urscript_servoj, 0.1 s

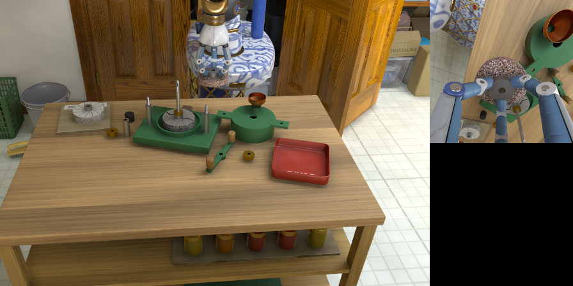R joints 35 6 26 122 -3 53 -1, 402 -66 160, 0 0 -100, 99 -11 0, 32, tips 0 -23 146, 21 12 146, -22 13 146. Torso joints 523. Base. Camera 1601 -176 761, -80 8 -59, 8 100 2
servoj([0.6182, 0.0994, 0.4512, 2.1206, -0.0569, 0.9313, -0.0217])
rq_move(197)
set_thumb([0.000, -0.023, 0.146])
set_index([0.021, 0.012, 0.146])
set_middle([-0.022, 0.013, 0.146])
set_torso([0.523])
set_base([0.000, 0.000, 0.0000])

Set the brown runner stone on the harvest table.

servoj([0.5770, 0.1578, 0.4625, 2.2650, -0.1089, 0.7370, -0.0374])
rq_move(223)
set_thumb([0.000, 0.010, 0.125])
set_index([-0.018, -0.008, 0.115])
set_middle([0.017, -0.011, 0.114])
set_base([0.000, 0.000, -0.0001])
